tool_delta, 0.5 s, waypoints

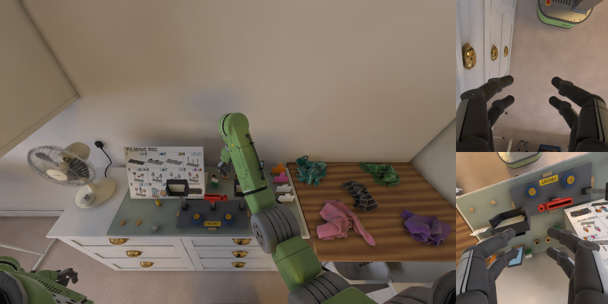R 23 566 470, 2 100 9, -97 0 25, 49, tips 18 -33 147, 18 32 146, -18 32 147, -18 -32 146. L -550 742 86, 0 100 1, 16 1 -99, 59, tips 18 38 146, 18 -37 147, -18 -37 147, -18 37 147. Base. Camera 887, 0 69 72, 100 0 0

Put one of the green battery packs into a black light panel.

R492505506501501500501t500500500i500502500m500502500r500499500 L499492503499500500499t500500500i500500500m500500500r500500500 B602533498
